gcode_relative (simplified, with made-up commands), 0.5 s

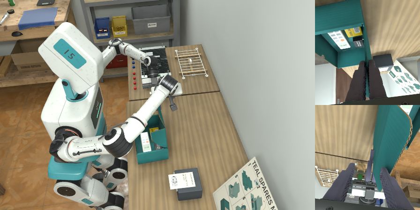R 462 50 307, -10 57 -82, -98 -18 -1, 55. L 423 130 168, 15 -76 -64, 98 17 2, 7. Base. Camera 505 -938 1212, -6 72 -69, 100 3 -5

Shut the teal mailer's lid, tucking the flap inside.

T1 G91 G1 X-34.7 Y-5.8 Z-53.9 A0.0 B0.0 C0.0 S55.1
T2 G91 G1 X0.0 Y0.0 Z0.0 A0.0 B0.0 C0.0 S0.5
